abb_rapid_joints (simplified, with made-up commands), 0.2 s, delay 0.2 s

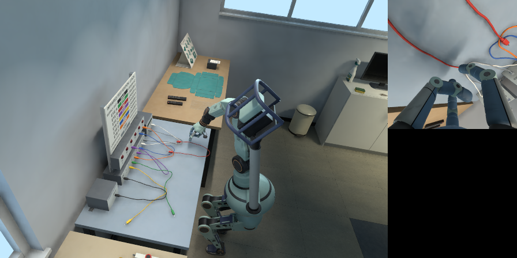R joints 48 1 127 47 39 -88, 330 -242 57, 39 4 -92, 91 9 40, 32, tips 0 27 105, 20 11 147, -19 11 147. Torso joints 104. Base. Camera 212 1174 1236, 6 -79 -61, -98 -16 10
MoveAbsJ [48.1,0.5,127.0,47.4,38.8,-88.1], v10, fine, tool0;
g_MoveTo 32.1;
Set_thumb [0.0,26.7,105.3];
Set_index [20.1,11.1,146.6];
Set_middle [-19.5,11.2,146.8];
Set_torso [103.8];
Set_base [0.0,0.0,0.0];

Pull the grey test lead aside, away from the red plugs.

MoveAbsJ [41.7,5.4,117.5,39.5,45.2,-92.3], v200, fine, tool0;
g_MoveTo 31.8;
Set_thumb [0.0,26.7,107.2];
Set_index [20.2,11.1,146.5];
Set_middle [-19.3,11.8,147.0];
